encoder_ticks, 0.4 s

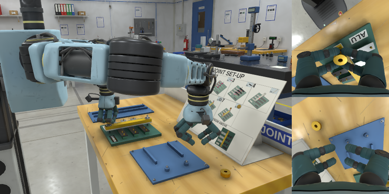R joints 94 64 -104 103 89 -79 -122, 468 -311 86, 0 0 -100, -94 34 0, 19, tips 19 -18 109, 19 18 109, -19 17 109, -19 -17 109. L joints 87 27 -106 129 -103 78 163, 279 40 52, -1 0 -100, 52 86 0, 2, tips 19 9 108, 19 -9 107, -19 -9 107, -19 8 108. Torso joints 676. Base. Camera 81 -839 425, 37 89 -28, 92 -39 -2
3115,2781,861,3216,3062,1150,661,19,19,-18,109,19,18,109,-19,17,109,-19,-17,109,3037,2350,838,3520,873,2936,3906,2,19,9,108,19,-9,107,-19,-9,107,-19,8,108,676,0,0,2048

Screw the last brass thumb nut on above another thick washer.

3122,2784,866,3218,3068,1139,660,19,19,-18,110,19,18,109,-19,17,109,-19,-18,109,3034,2349,835,3517,868,2934,3906,0,19,7,106,19,-5,105,-19,-5,104,-19,5,105,676,0,0,2048
